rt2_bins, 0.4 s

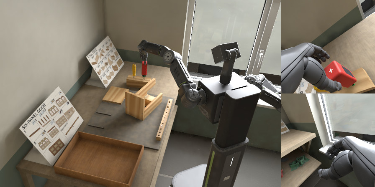R 366 -400 916, 28 77 -57, 95 -30 6, 33, tips 12 16 105, 17 62 105, 3 62 105, -10 63 102, -23 65 92. L 718 210 1056, 0 0 -100, -90 45 0, 62, tips 12 -2 105, 18 -77 105, 4 -77 105, -11 -77 102, -24 -78 91. Base. Camera -1027 1024 2134, 74 -33 -58, -40 -92 2

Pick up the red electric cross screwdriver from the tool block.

0 128 128 128 128 128 128 149 128 128 128 128 128 128 128 128 128 128 128 128 128 128 128 129 128 95 128 128 132 58 128 128 128 128 128 128 128 128 128 128 128 128 128 128 128 128 128 128
